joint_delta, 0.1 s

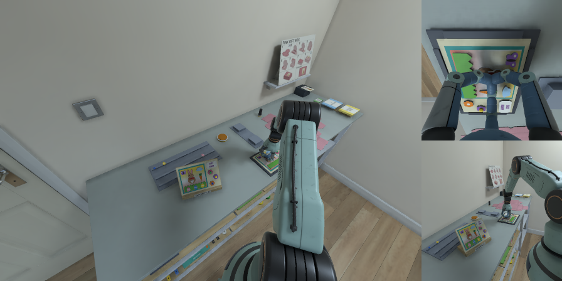R joints 51 60 73 5 44 -25, 371 -486 26, -1 0 -100, 87 -50 0, 0, tips 0 -6 132, 6 3 133, -5 3 132. Torso joints 312. Base. Camera 38 164 769, 60 -41 -68, -56 -83 0

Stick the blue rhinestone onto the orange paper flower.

R500497500500503501500t500505494i490494490m511494490
